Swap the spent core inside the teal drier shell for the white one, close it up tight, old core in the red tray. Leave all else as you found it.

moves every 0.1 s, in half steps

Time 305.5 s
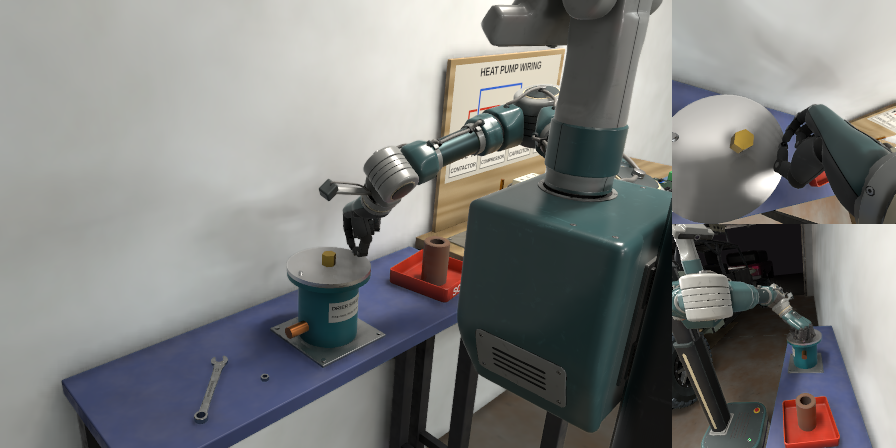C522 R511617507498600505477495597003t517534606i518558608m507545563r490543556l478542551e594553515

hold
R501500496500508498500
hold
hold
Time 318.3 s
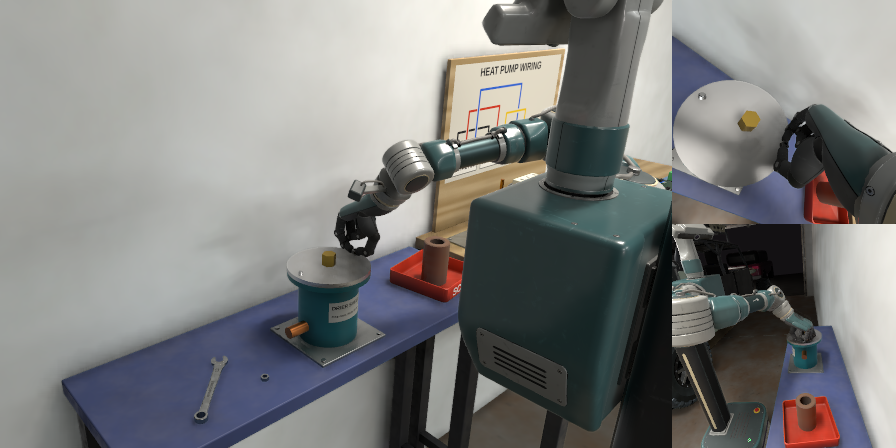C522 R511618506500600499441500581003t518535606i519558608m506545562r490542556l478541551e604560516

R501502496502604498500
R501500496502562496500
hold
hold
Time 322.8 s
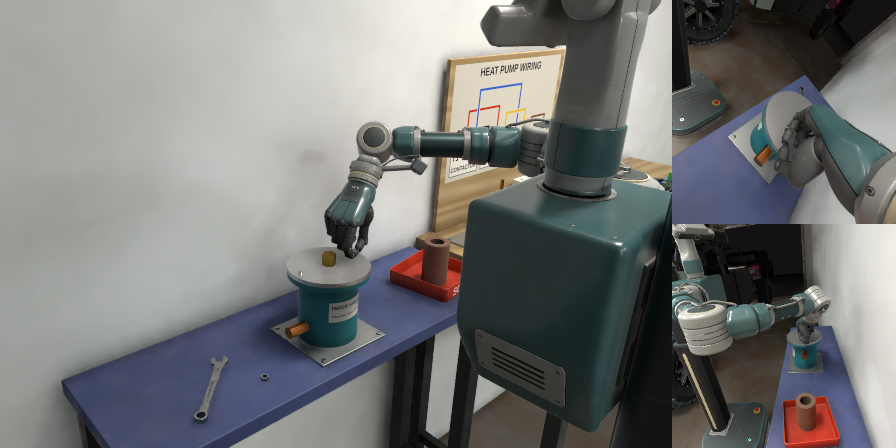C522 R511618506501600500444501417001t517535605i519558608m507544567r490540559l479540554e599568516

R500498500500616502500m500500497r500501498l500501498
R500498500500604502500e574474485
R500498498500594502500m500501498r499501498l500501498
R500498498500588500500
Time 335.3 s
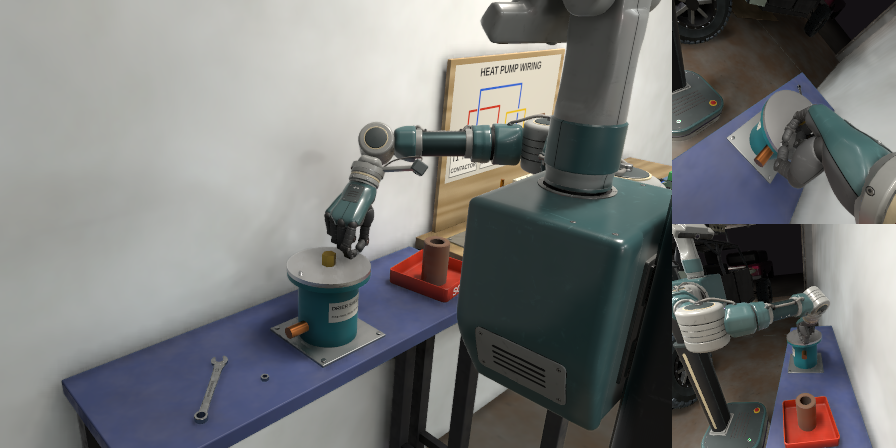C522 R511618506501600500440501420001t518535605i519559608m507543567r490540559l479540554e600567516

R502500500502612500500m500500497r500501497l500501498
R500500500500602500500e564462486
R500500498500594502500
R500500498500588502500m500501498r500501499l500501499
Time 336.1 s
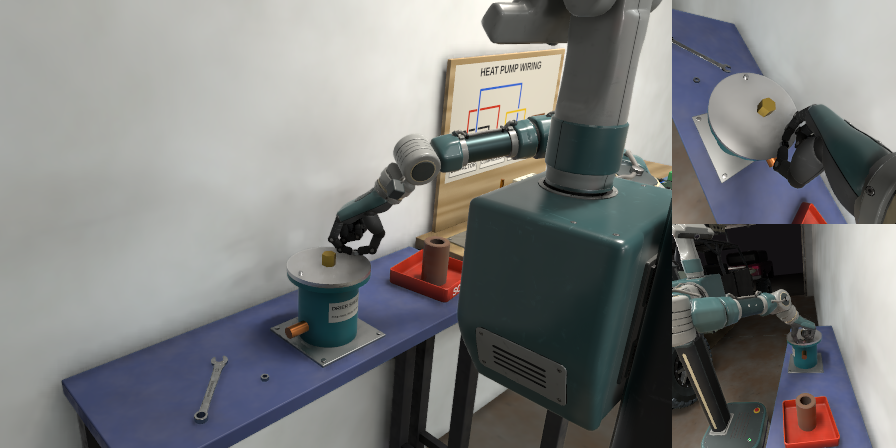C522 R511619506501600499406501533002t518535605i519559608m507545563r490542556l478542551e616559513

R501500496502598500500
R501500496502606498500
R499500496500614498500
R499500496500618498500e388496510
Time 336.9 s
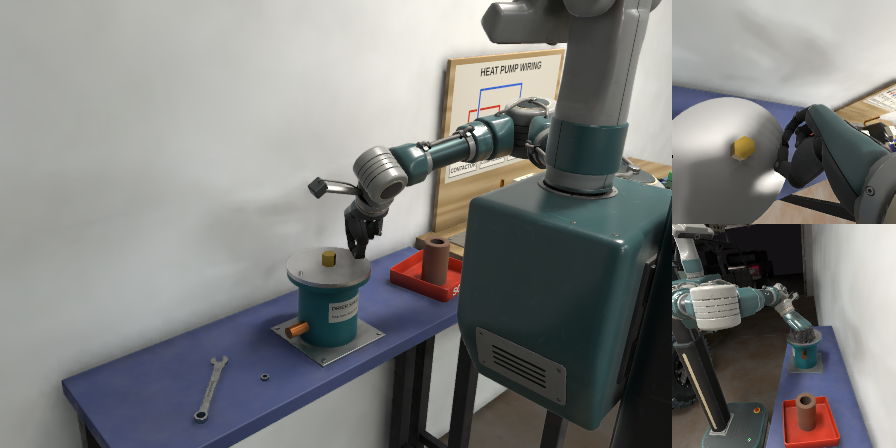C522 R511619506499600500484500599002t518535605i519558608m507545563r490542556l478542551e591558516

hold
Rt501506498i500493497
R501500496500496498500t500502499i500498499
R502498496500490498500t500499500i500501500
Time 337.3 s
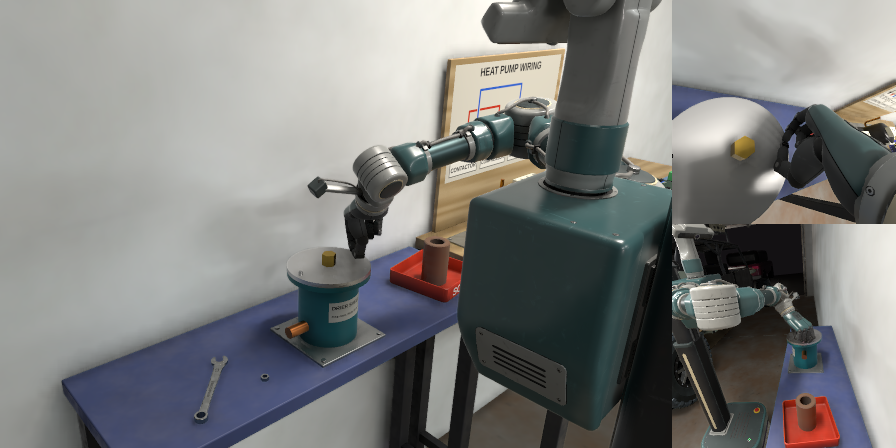C522 R511619506500600500483500599003t518534606i519558608m507545563r490542556l478542551e591558516

R502498498500466500500e536494499
R500496498500438502500t500497500i500502500
R500494498498408502500t500497500i500502500
R500494498498392502500t500495500i500504499
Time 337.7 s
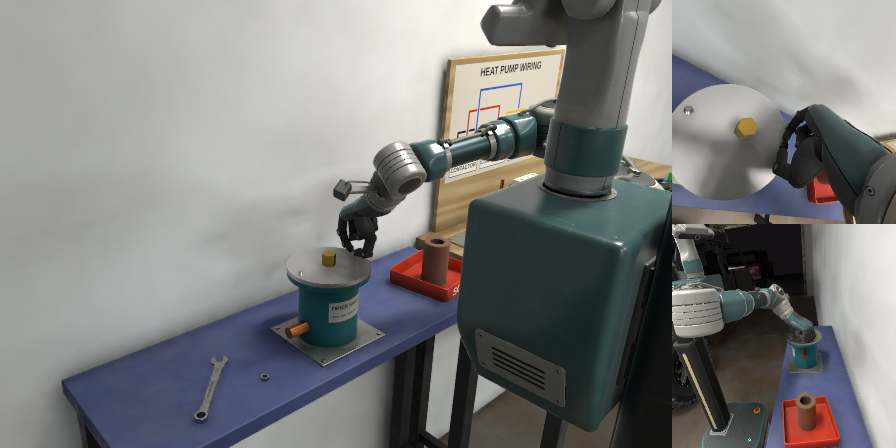C522 R511618506501600499440501580007t518531606i519561608m507545563r490542556l478542551e602558516

R500496500500392502500t500498500i500503500e591504485
R498498500500400502500i500503500m500499505r500500503l501499504
R496498498500406502500i499502500m500499506r500499504l500499503e542496489
R496498498499414504500t500500501m500500506r500498507l501498506
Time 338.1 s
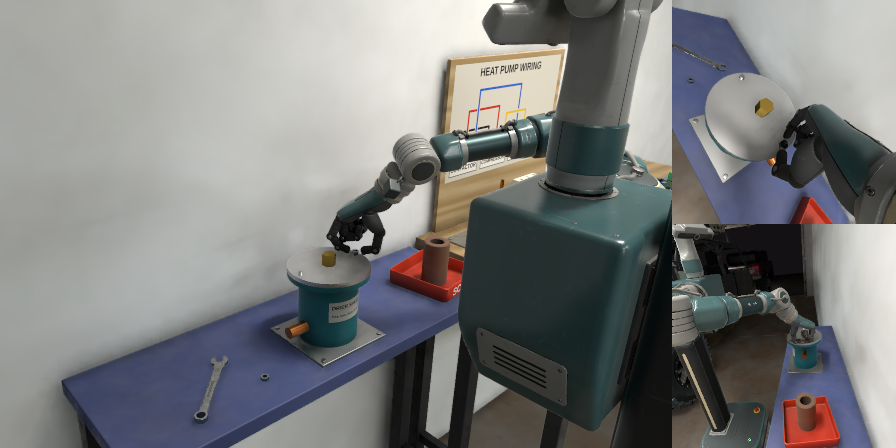C522 R511618506502600500403502524010t518529606i518565608m507544568r490542559l478541554e615558514

R498496500499418504500m500500506r500500504l500499503
R498498500500420502500m500499505r500500503l500500503
R498498500500418502500r500500502l500500502e485530506
R498500498500414502500r500500502
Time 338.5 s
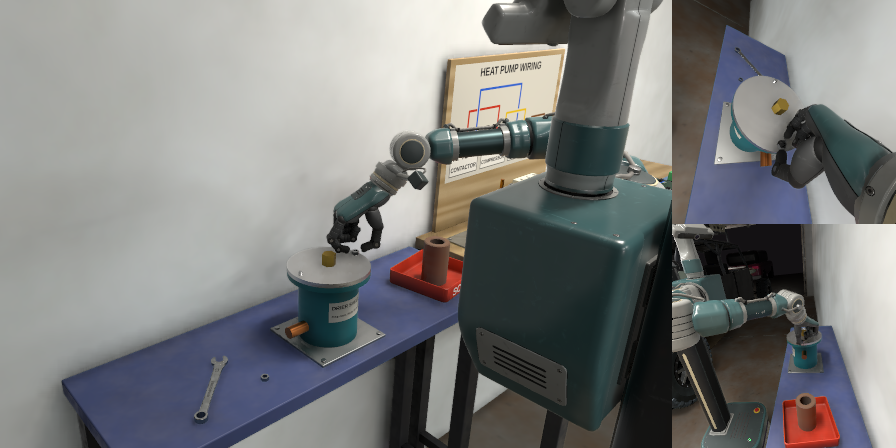C522 R511618507501600500405500469010t518529607i518565607m507543574r490541564l478540558e615561514

R499500496500404500500r500500502l501500501
R499500494500392500500m500500501l501500501
R499500492500382500500r500499501
R499500494500380500500e398512509
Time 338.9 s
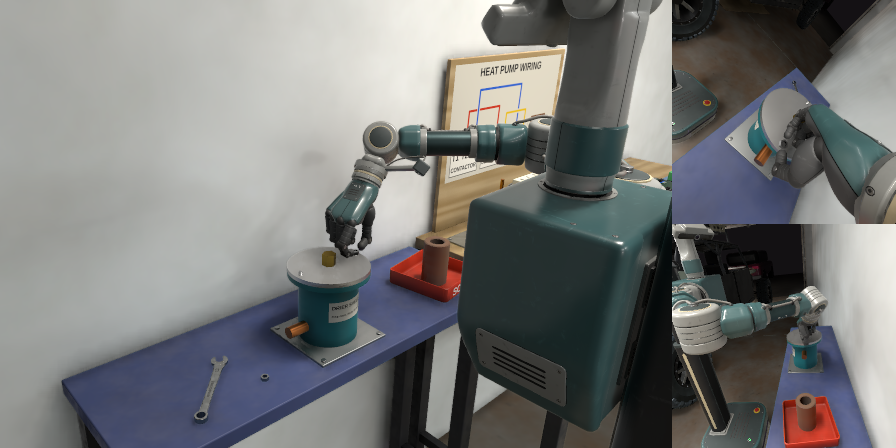C522 R511618506500600500452500412010t518529607i518565607m507543574r490541566l479540559e602567516

R499498494500378500500
R501500494500378500500e390500496
R503504494500408500500
R502504498500452498500
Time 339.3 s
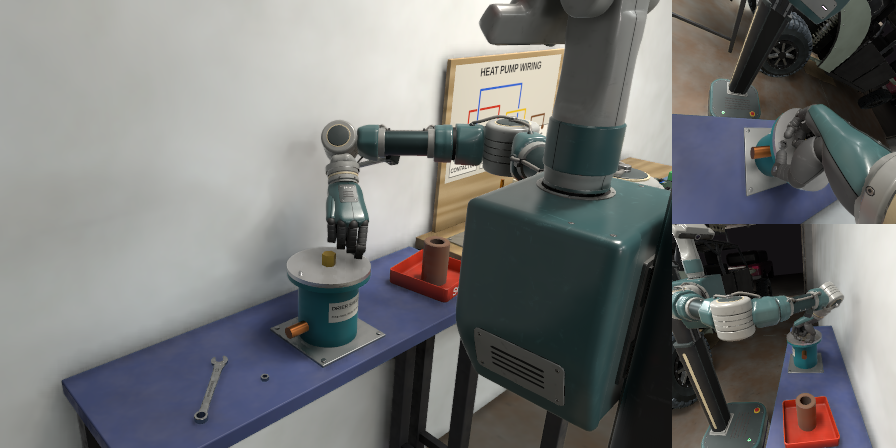C522 R510618506499600500520500402010t518529607i518565607m507543574r490540566l479540559e583567516

R504504499
R502502498
hold
hold
Rt500503500i500497500
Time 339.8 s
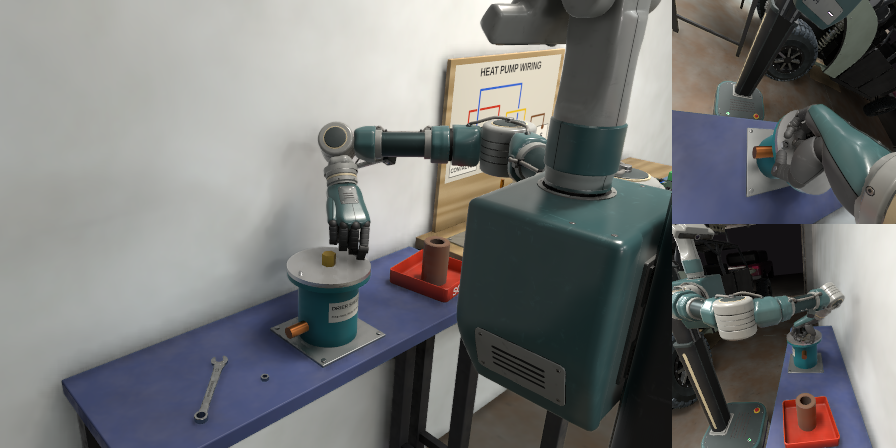C522 R511619506500600500523500403010t518529607i518565607m507543574r490540566l479540559e581568516

Rt500505500i500495500
hold
Ri501495500
Ri501495500
Rt500502500i500501500
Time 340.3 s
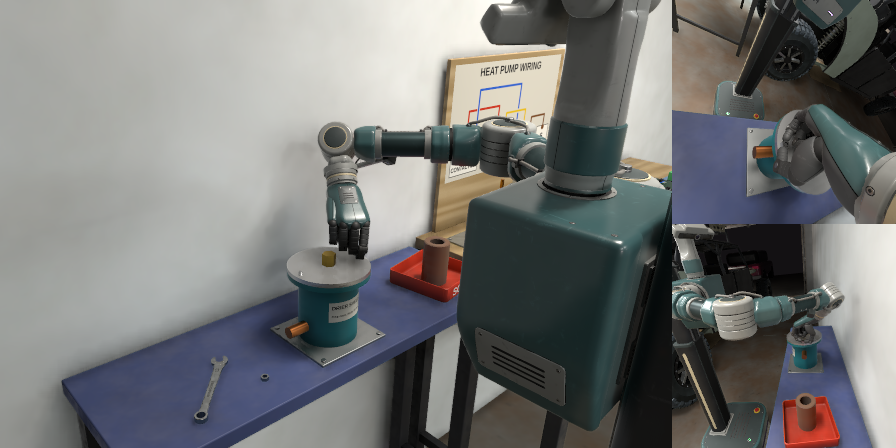C522 R511618506500600500523500403003t518534607i519559608m507543574r490540566l479540559e581568516

Rt500500499i500498499m500500499
Rt501503497i501495497m500500497r500500498l500500498
Rt501506495i502491495r500500497
Rm500500497r500500497l501500497
R502498498500508500500t500507497i501490496m500500497r500500497
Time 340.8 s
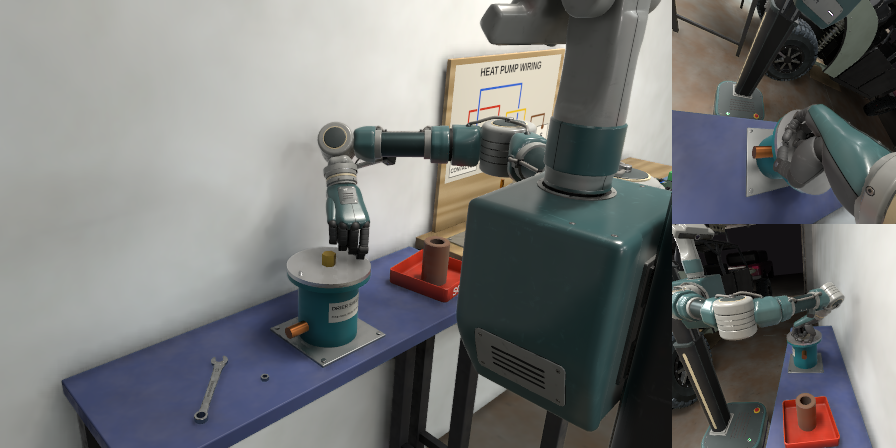C522 R511619506500600500522500403002t518535605i519559607m507543571r490540563l479540556e581568516

R502498498502536500500m500500497r500500497l501501498
R502500500502568500500m500500497r500500497l500500498e562496508
R502500500502596500500i502491495m500500497r500500497l500500498
R502500502500612500500m500500497r500501497l500500498
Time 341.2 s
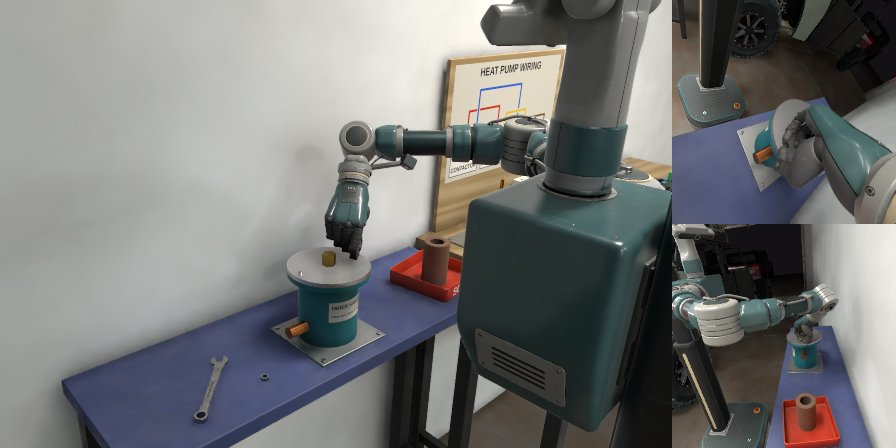C522 R511618506501600501474501404002t517535606i519558608m507543567r490540559l479540554e591567517

R502500502500620500500
R502500502500620500500m500500497r500501498l500501498
R500500500500612502500e585470485
R500500500500602502500
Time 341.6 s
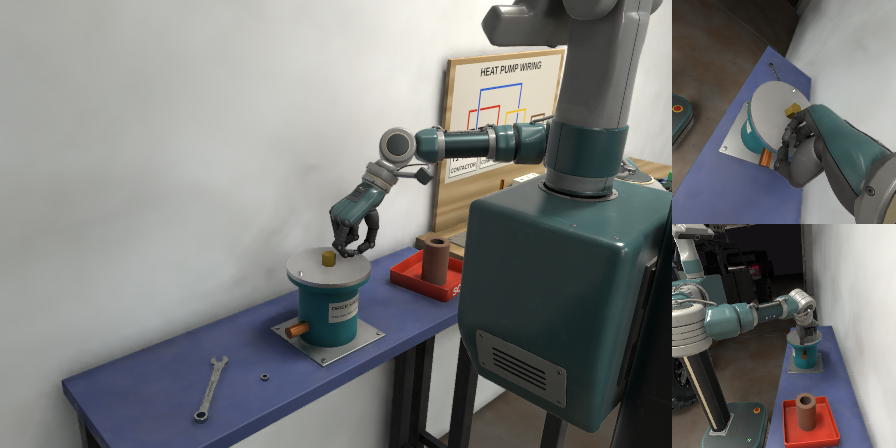C522 R511619506501600500413501451001t518535606i519559608m507543564r490541557l478541552e610565515

R500500500500592500500m500501499r500501499l500501499
R500500498500586500500e534472490
R502500498502582500500
R502500496502582498500i501490494m500501500r499501499e508498499
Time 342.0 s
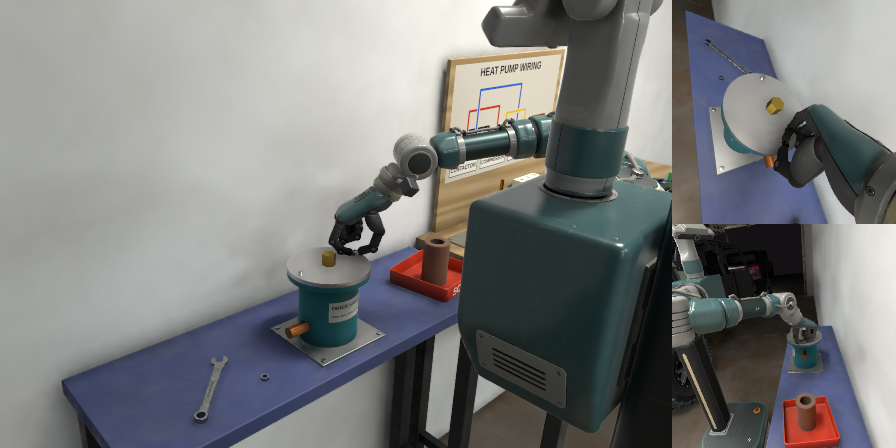C522 R511619506501600500400501508002t518535606i519559608m507544563r490542556l478542551e617559513

R502500496500586498500
R501500496500590500500
R501500496500598500500
R501500496500608498500
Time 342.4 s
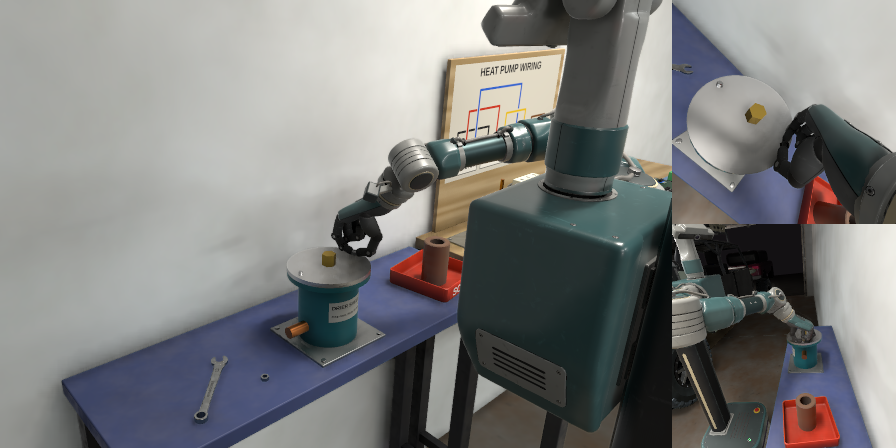C522 R511619506500600499425501566002t518535606i518558608m507545563r490543556l478542551e611560515

R501500496500616498500e399492513
R501500496502618498500
R501500496502588498500
R501500496502544498500
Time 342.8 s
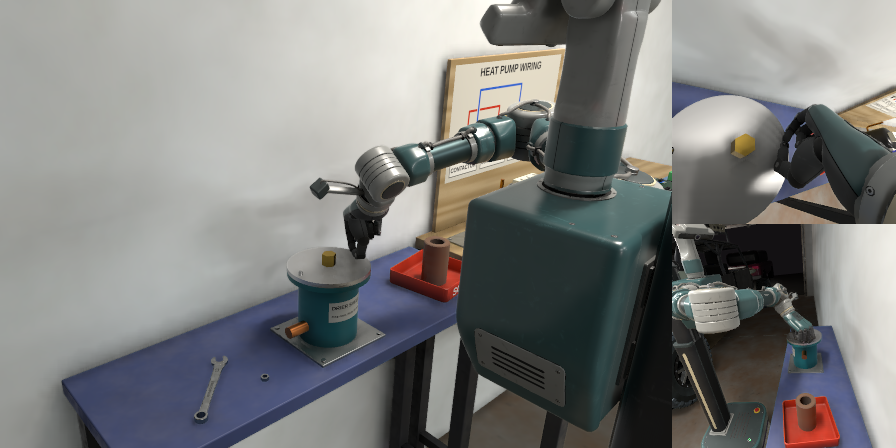C522 R511619506500600500483500599003t517534606i518558608m507545563r490543556l478542551e592559516

hold
hold
R502498496498496500500t501507497i502491495
R502498496498488500500t500503499i501496498
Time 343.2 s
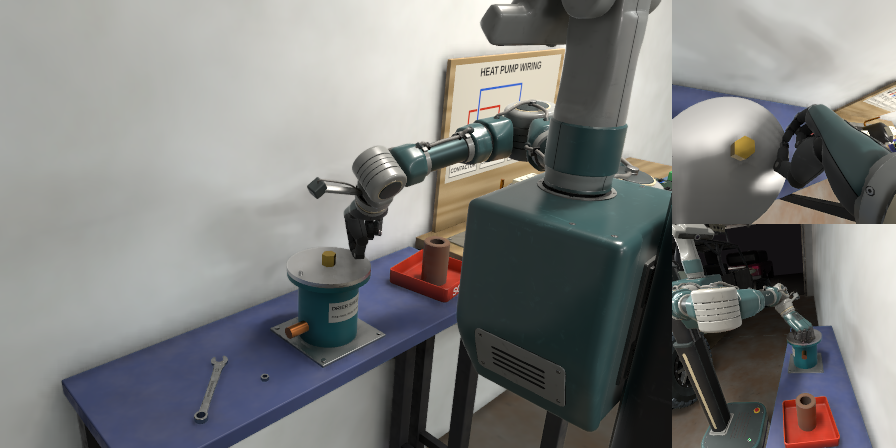C522 R511619506500600500483500599003t518534606i518558608m507545563r489543556l478542551e591559516

R502496496500464500500t499500500i500501500e538492499
R500494498500438502500t500499500
R500494498500410502500t500498500i500502500
R500494500498394502500t500497501i500502500
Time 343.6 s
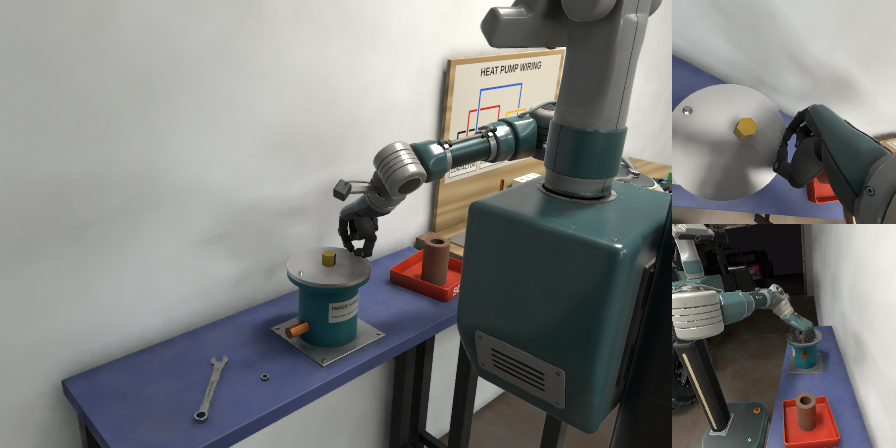C522 R512618506501600500441501581005t518533606i518561608m507545563r489543556l478542551e602559516

R500496498500392502500t499495500i499504499e591506485
R498496500499400504500t500497500i499505499m500499505r500500503l501498504e570492485
R496498498499406504500i499503500m500499506r500499503l500499503
R496498499500414502500m500500506r500498507l501498505
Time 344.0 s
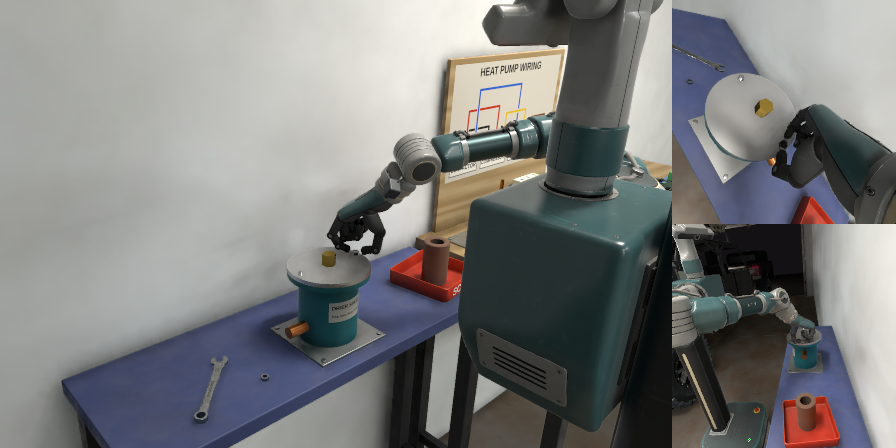C522 R511618506501600500403501525011t518529606i517565608m507544568r490542559l478540554e616559513

R498498500500418502500m500500506r500499503l500500503
R498498500500420502500m500499505r500500502l500500503
R498498500500418502500r500500502l500500502
R498498498500416502500e468534510
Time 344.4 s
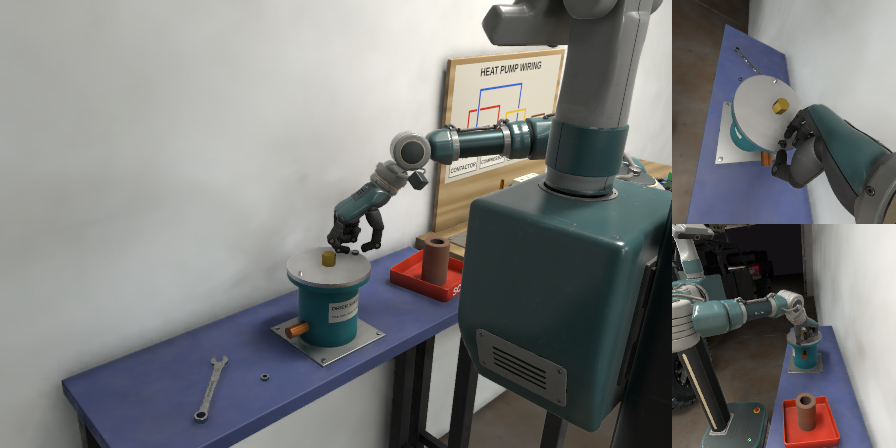C522 R511618507501600500405501470010t518529606i517565608m507543573r490541563l478540558e615561514

R499500496500406502500r500500502l501500501
R499502494500392500500r500500502l501500501
R499500494500384500500r500500502
R499498494498382500500e400510509
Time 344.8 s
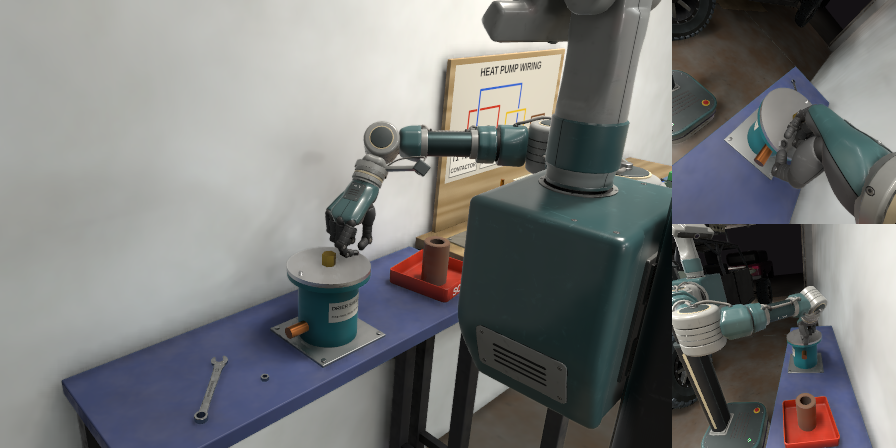C522 R511618506500600500450500414010t518529606i517565608m507543574r490541565l479540559e603567516

R501500494500382500500l500499501
R501500494500384500500
R501500496500418500500e424498496
R500504498500462500500m499500501
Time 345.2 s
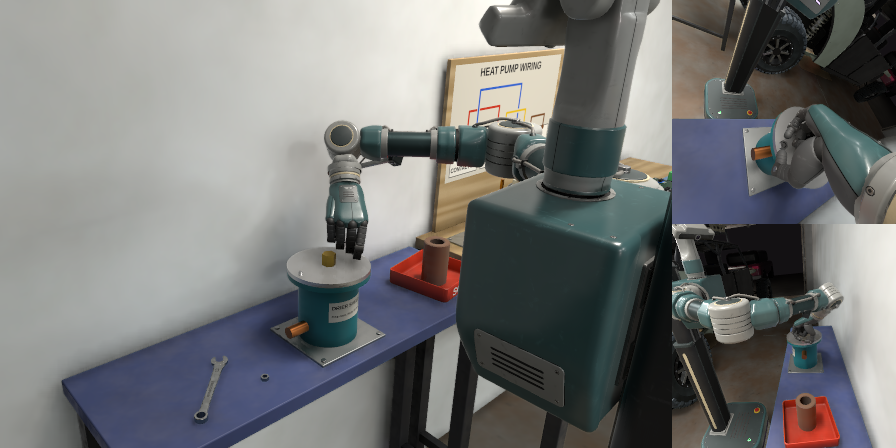C522 R510618506500600499513499401010t518529606i517565608m507543574r490541566l478539560e584568516

hold
R504502499
R500500498502500498500
hold
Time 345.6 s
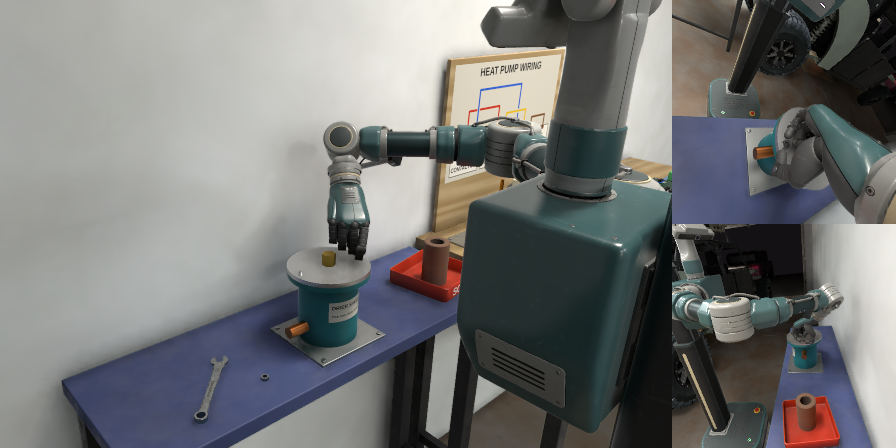C522 R511619506500600500514500401010t518529606i517565608m506543574r490541566l478539560e583568516

hold
Rt500504501i501495500
R501498496
Rt500504500i501495500
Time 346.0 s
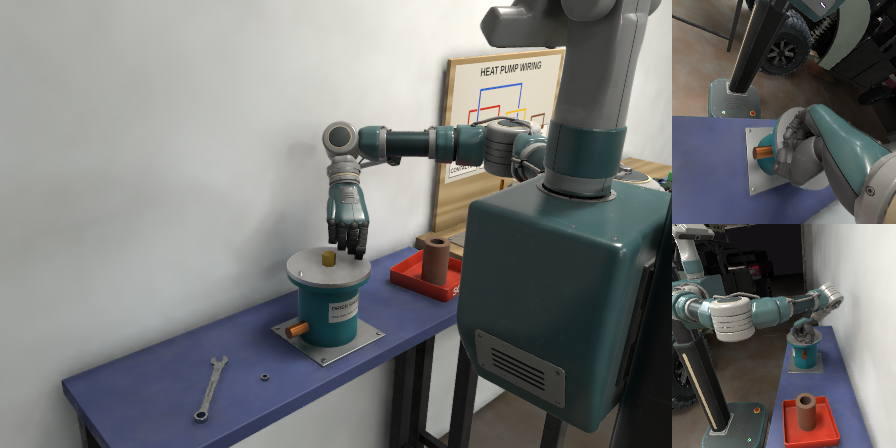C522 R511619506500600500514500401005t518532607i518561608m506543574r490541566l478539560e583568516

Ri501495500
Ri500495500
Rt500502500i500500499
R500500498t500500499i500497498
Rt500504497i501494496m501500497r500500498l501501498
Rt501507496i502490495r500500497
Rm500500497l501501497
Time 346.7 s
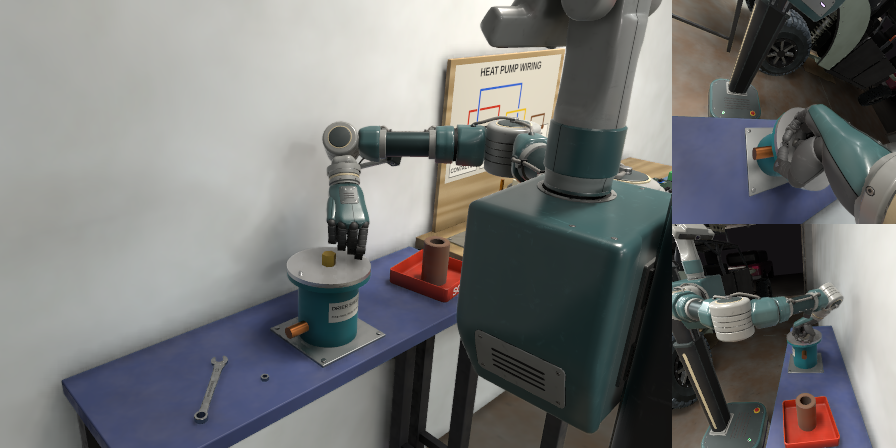C522 R511619506500600500514500401002t518535605i519559608m507543572r490541564l479540558e583568516

R500498498500510500500t501507497i502490495m500500497r500500497
R502500498500530500500m500500497r500500497l501500498
R504500499500558500500m500500497l500500498
R504500501502590500500m500500497r500500497l500500498e580500504
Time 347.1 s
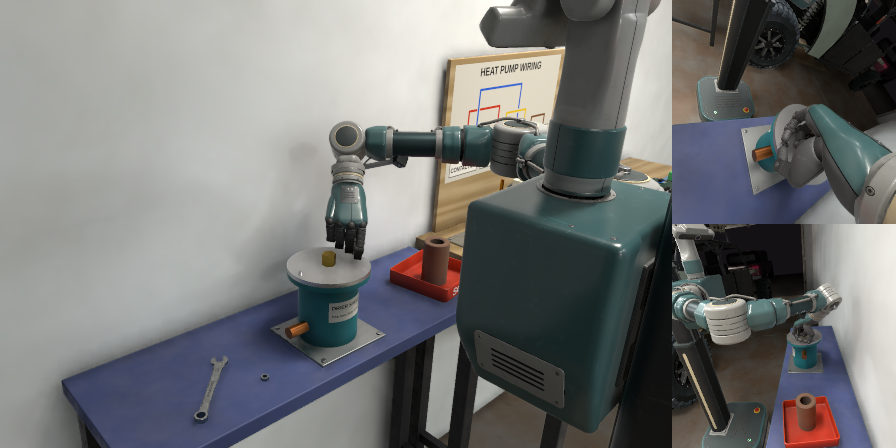C522 R511618506500600500495500400001t518535606i520558608m506543568r490541561l479540555e588568516

R502500500502612500500
R502500500502620500500m500500497r500501497l500501498e606490493
R502500500500618500500
R502500500500608500500e578472486
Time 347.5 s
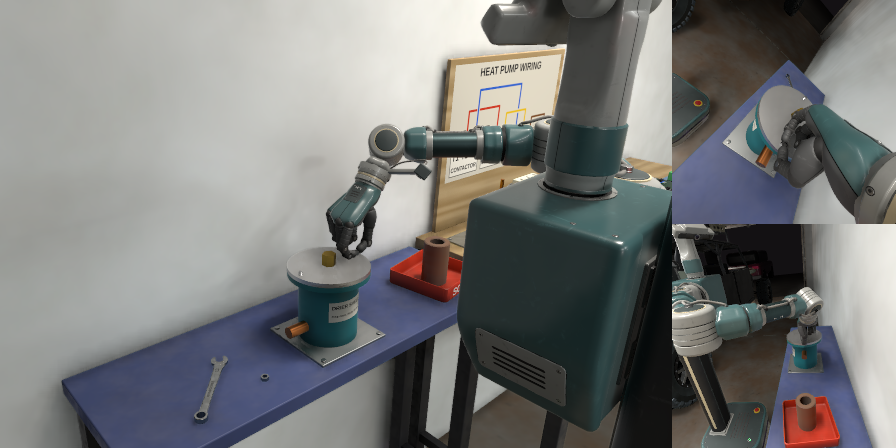C522 R511619506501600501426501432001t518535606i520558608m506543565r490541558l478541553e607566516

R502500498500600502500i500490494m500501498r500501499l500501498
R502500498500590502500
R500498498500584502500e527480491
R500500498500582500500m500501499r500501499
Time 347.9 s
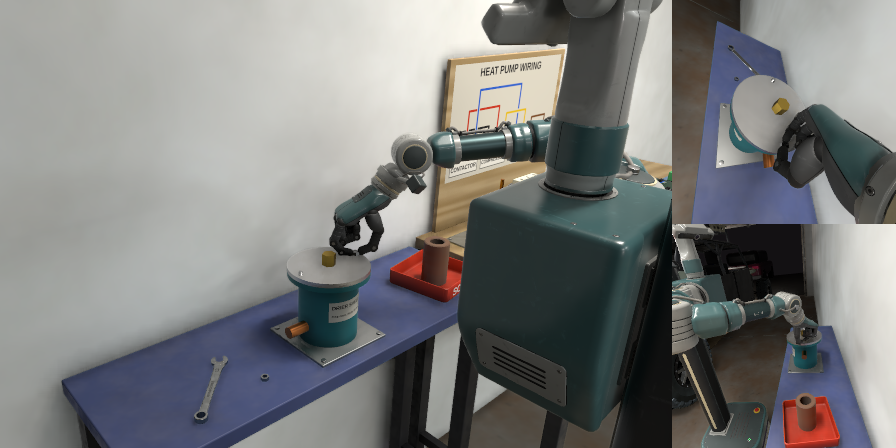C522 R511619506501600500401501490002t518535606i518558608m506544563r490542557l478542551e616561513

R502500496500584498500e498502500
R502500496500588498500
R502500496500594500500
R501500494502602500500
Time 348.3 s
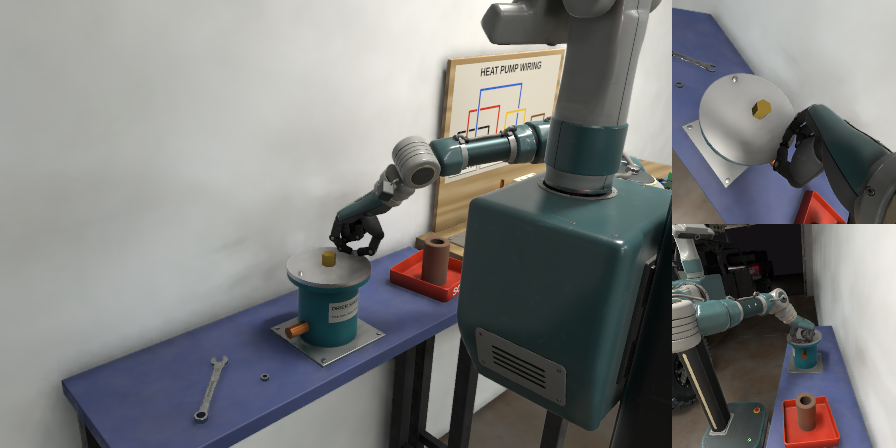C522 R511619506500600499412501548002t518535606i518558608m506545562r490543556l478542551e614562514

R501500494502612498500e411494515
R501500496500618498500
R501500496500612498500e390492506
R501500494500574498500
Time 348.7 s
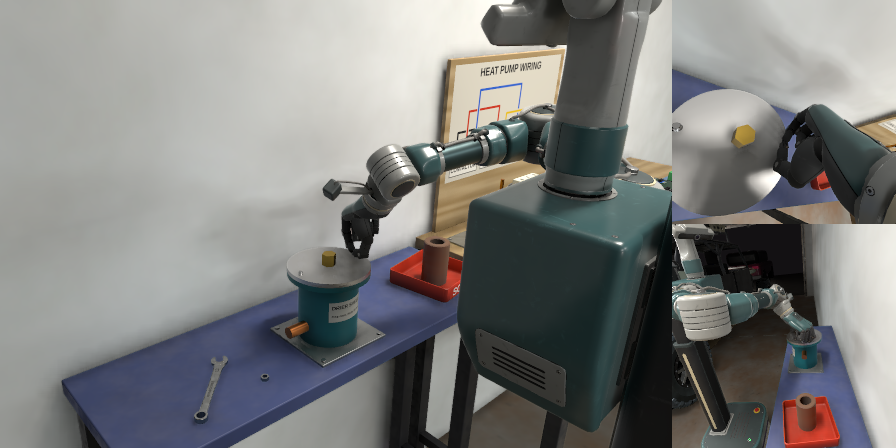C522 R511619506499600499471501596003t518534606i518558608m506545562r490543556l478542551e595561516

R501500494502532498500
R501500494500506498500
hold
hold
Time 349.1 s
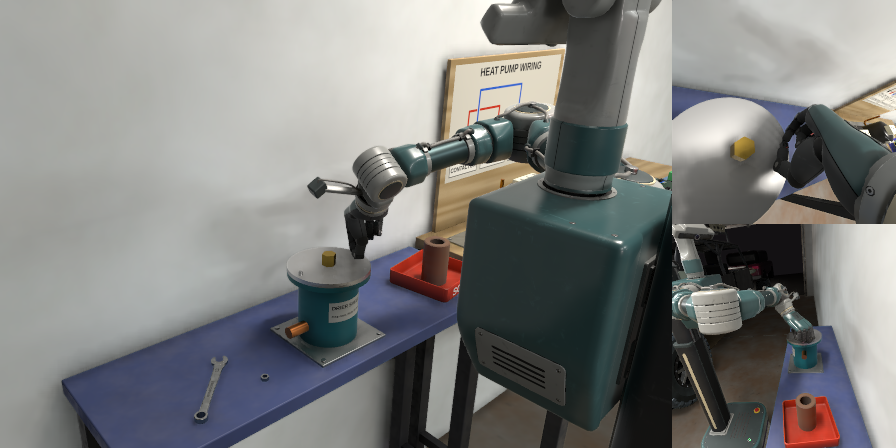C522 R511619506500600500485500599003t518534606i518558608m506545562r490543556l478542551e591560516

R501498496500496500500t500504498i501495497
R502498496500488500500t500500499i500499500
R502496496500464500500t500499500i500501500
R501496496498438500500t500498500i500502500
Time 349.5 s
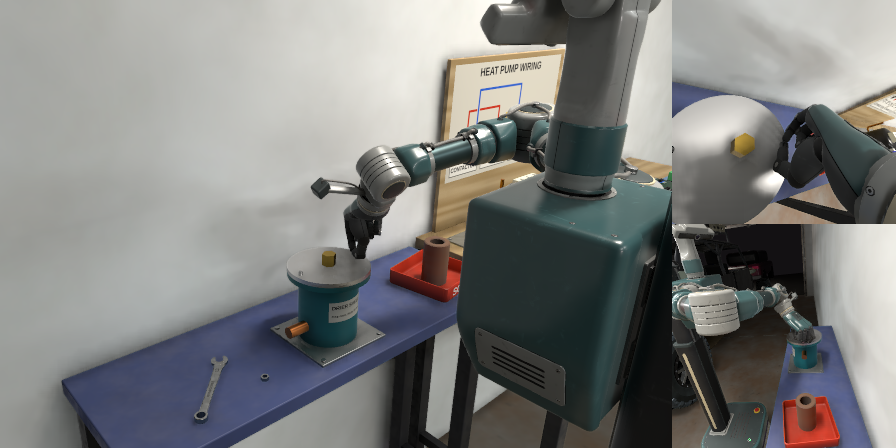C522 R511618506500600500475500597003t518534605i518559609m506545562r490543556l478542551e594560516

R500494498498410500500t500497501i500502500e590500493
R500494498500394502500t500497500i500502499
R500496498500392502500t500497500i499505499m500499504r500500503l500499503
R498498500500400502500m500498507r500499504e566498486
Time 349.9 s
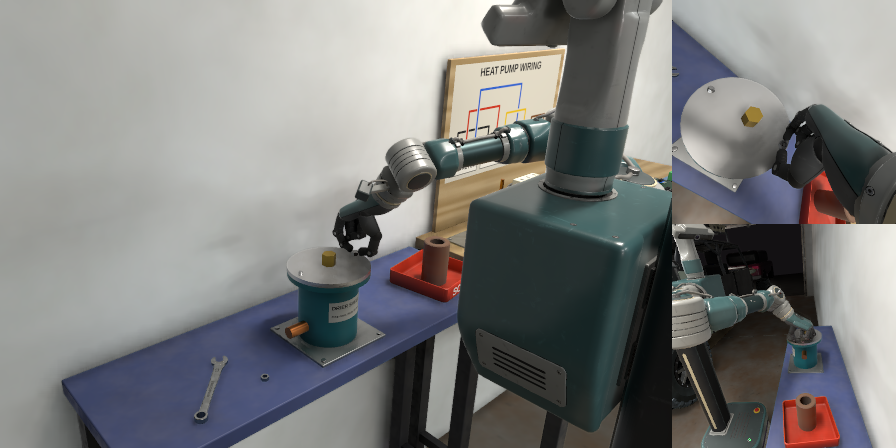C522 R512618506501600500420501560009t518530606i518563608m506545563r490543557l478541551e611561515

R496498499500408502500m500499508r500497505l501498506
R496496499499412504500t499499501m500500506r500498505l501499503
R498500498498416504500m500500505r500500504l500500503
R498498500498416502500i500499500r500501503l500500502
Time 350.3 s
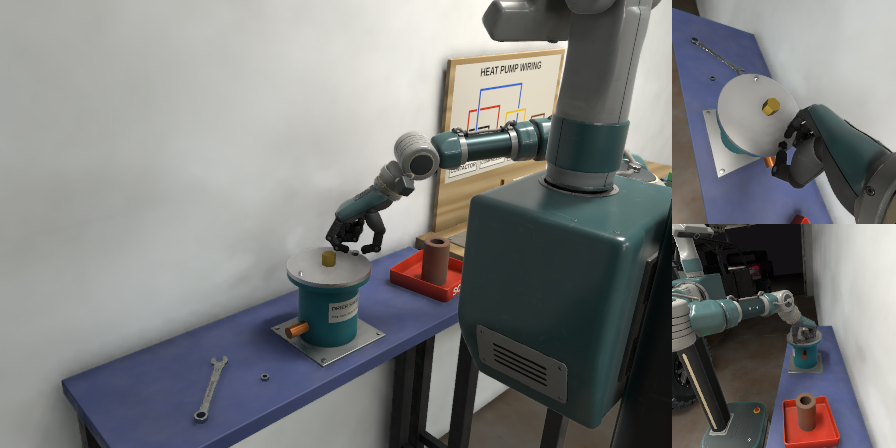C522 R511618506501600500400501503011t517529606i517566608m506543572r490540563l478540557e617561513

R498498500500416500500r500500502e483524506
R498498498500414502500
R499500496500404502500r500499501l501500501
R499498494500392500500
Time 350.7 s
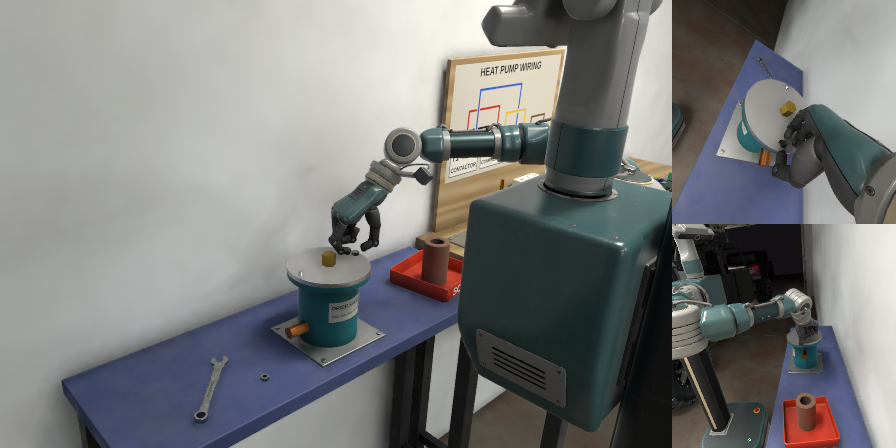C522 R511618507501600500416500446011t517528607i517565608m506543574r490540565l478540558e611566515

R499500494500384500500r500500501
R499500494500382500500l500499501e396512509
R501500494500382500500
R501500494500386500500
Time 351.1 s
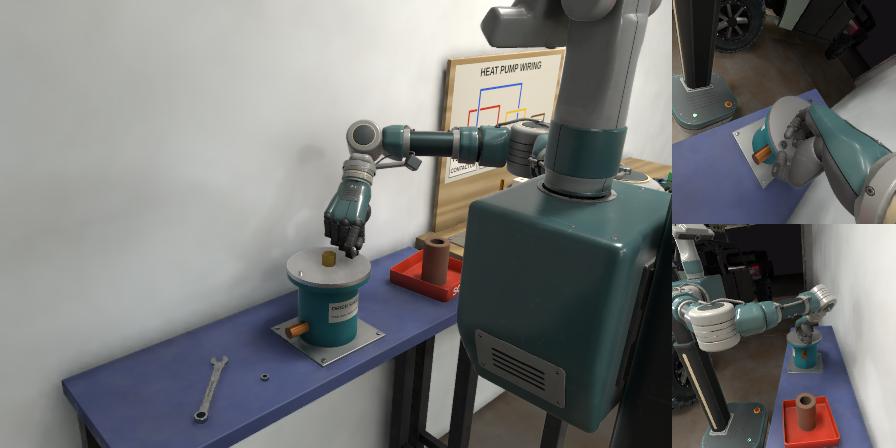C522 R511618506500600500480500402011t517528607i517565608m506543574r490540566l479539560e592569517

R501502494500422500500e428502495
R502506496500464498500
R504504499
hold
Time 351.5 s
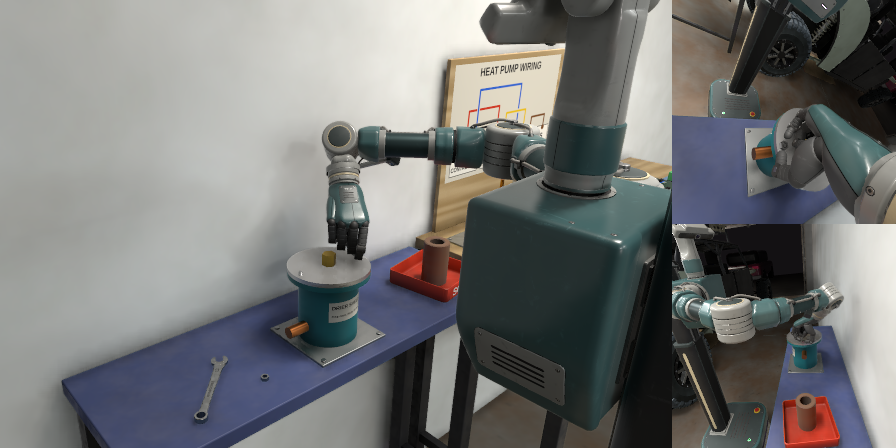C522 R511618506500600500516500401011t517528607i517565608m506543574r490540566l479539560e583569516

hold
hold
Rt500505500i500495500
hold
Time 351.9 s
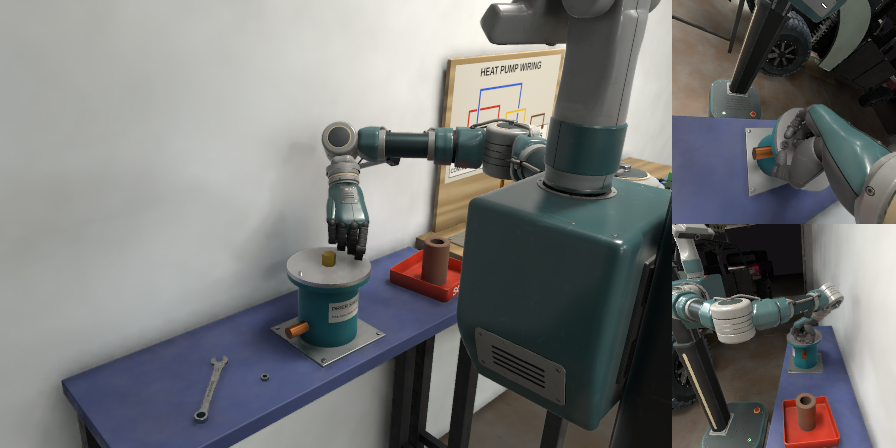C522 R511619506500600500515500401009t517529607i518564608m506543574r490540566l479539560e583569516

Ri501495500
Ri501495500
Rt500502500i500495500
Ri500500499
Rt501501498i501497498
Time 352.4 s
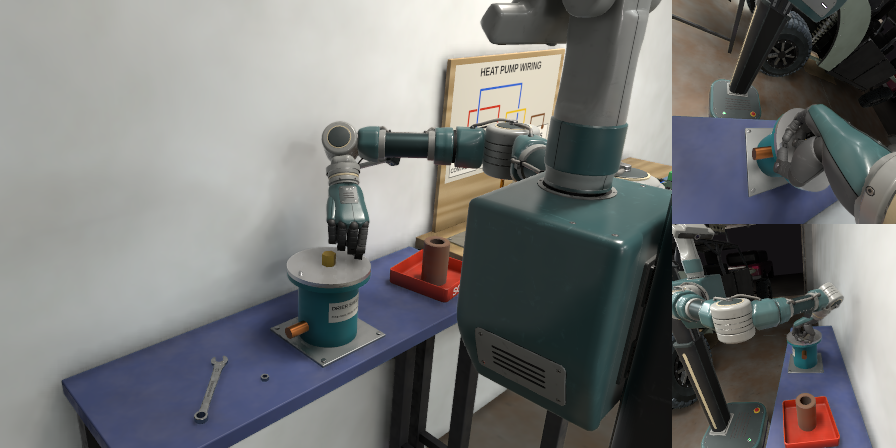C522 R511618506500600500515500401003t517534607i518559608m506543574r490540566l479539560e583569516

Rt501504496i501493496m500500498r500500497l500501498
Rt501507495i502490495m500500497l501500497
Rm500500497r500500497l501500497
R502500500500512500500t501508497i502490495m500500497r500500497l501501497
